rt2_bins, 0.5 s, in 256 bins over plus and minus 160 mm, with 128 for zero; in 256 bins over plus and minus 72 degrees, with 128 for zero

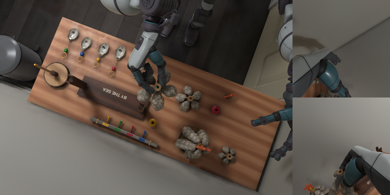R 625 -1 347, 53 65 -55, 77 -64 0, 7, tips 21 38 153, 24 76 154, 9 55 79. L 656 393 333, 83 -54 -14, -49 -82 30, 119, tips 21 14 152, 30 -130 154, 6 -130 154. Base. Camera 730 10 1166, -7 -3 -100, -36 93 0

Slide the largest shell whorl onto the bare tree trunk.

0 142 44 168 129 128 117 255 128 128 128 128 128 128 128 128 128 128 128 128 128 128 128 0 128 128 128 128 128 128 128 128 128 128 128 128
